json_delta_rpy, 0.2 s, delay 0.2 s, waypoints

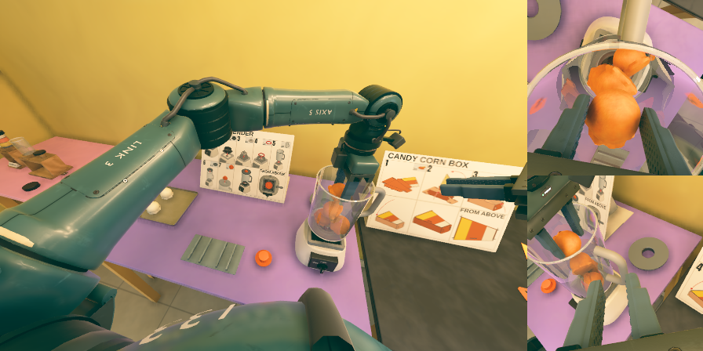R 436 -261 378, 53 61 -59, 76 -65 1, 21. L 474 -89 291, -1 0 -100, -98 -19 1, 48. Base. Head 15 40. Camera 112 22 607, 74 20 -64, 26 -97 0

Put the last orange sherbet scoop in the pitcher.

{"right": {"position": {"x": 0.3, "y": 0.5, "z": 0.6}, "rotation": {"roll": 0.1, "pitch": 0.2, "yaw": 0.4}}, "left": {"position": {"x": 0.0, "y": 0.0, "z": -18.0}, "rotation": {"roll": -0.6, "pitch": -0.1, "yaw": 0.6}, "grip": 0.42}, "base": {"forward": 0.2, "left": -0.4, "turn_left": 0.0}}
